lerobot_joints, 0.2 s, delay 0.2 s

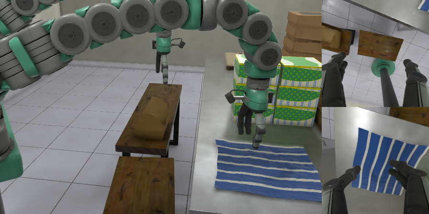R joints 34 22 -6 6 5 30 -90, 725 -531 886, -1 1 -100, 40 92 1, 65, tips 0 -43 146, 12 39 147, -12 39 147. L joints -28 18 3 8 -3 31 90, 706 -74 949, 0 0 -100, -39 -92 0, 126, tips 0 75 145, 12 -74 147, -12 -74 147. Camera 87 -1112 1305, 47 80 -38, 86 -50 2
{"right_j1.pos": 33.7, "right_j2.pos": 21.5, "right_j3.pos": -5.6, "right_j4.pos": 6.1, "right_j5.pos": 5.2, "right_j6.pos": 30.4, "right_j7.pos": -90.2, "right_grip.pos": 51, "right_thumb_x.pos": 0.0, "right_thumb_y.pos": -43.1, "right_thumb_z.pos": 145.8, "right_index_x.pos": 11.5, "right_index_y.pos": 38.9, "right_index_z.pos": 146.8, "right_middle_x.pos": -11.5, "right_middle_y.pos": 38.9, "right_middle_z.pos": 146.8, "left_j1.pos": -27.9, "left_j2.pos": 18.4, "left_j3.pos": 2.8, "left_j4.pos": 8.3, "left_j5.pos": -3.2, "left_j6.pos": 30.5, "left_j7.pos": 90.0, "left_grip.pos": 100, "left_thumb_x.pos": 0.0, "left_thumb_y.pos": 75.2, "left_thumb_z.pos": 145.4, "left_index_x.pos": 11.5, "left_index_y.pos": -74.1, "left_index_z.pos": 146.5, "left_middle_x.pos": -11.5, "left_middle_y.pos": -74.1, "left_middle_z.pos": 146.5}

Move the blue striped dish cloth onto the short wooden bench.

{"right_j1.pos": 31.8, "right_j2.pos": 26.2, "right_j3.pos": -6.1, "right_j4.pos": 1.1, "right_j5.pos": 3.0, "right_j6.pos": 32.3, "right_j7.pos": -86.2, "right_grip.pos": 40, "right_thumb_x.pos": 0.0, "right_thumb_y.pos": -29.2, "right_thumb_z.pos": 143.6, "right_index_x.pos": 11.5, "right_index_y.pos": 30.5, "right_index_z.pos": 145.6, "right_middle_x.pos": -11.5, "right_middle_y.pos": 30.5, "right_middle_z.pos": 145.6, "left_j1.pos": -27.9, "left_j2.pos": 18.4, "left_j3.pos": 2.8, "left_j4.pos": 8.2, "left_j5.pos": -3.2, "left_j6.pos": 30.6, "left_j7.pos": 90.0, "left_grip.pos": 100, "left_thumb_x.pos": 0.0, "left_thumb_y.pos": 75.2, "left_thumb_z.pos": 145.4, "left_index_x.pos": 11.5, "left_index_y.pos": -74.1, "left_index_z.pos": 146.5, "left_middle_x.pos": -11.5, "left_middle_y.pos": -74.1, "left_middle_z.pos": 146.5}
